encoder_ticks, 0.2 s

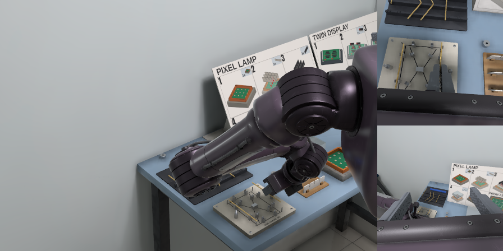R joints 52 54 -29 140 -58 -11 -78, 429 -11 463, 49 79 -37, 85 -53 -2, 110. L joints 22 43 -58 112 -62 -87 -24, 412 206 52, 49 36 -79, 58 -81 0, 2. Torso joints 812. Base. Camera -803 468 991, 86 -3 -51, -4 -100 0
2634,2662,1721,3639,1388,1928,1157,110,2295,2536,1384,3323,1340,1060,1779,2,812,0,0,2048

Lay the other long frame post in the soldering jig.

2633,2664,1723,3642,1389,1928,1159,110,2341,2547,1314,3309,1362,1083,1805,0,812,0,0,2048
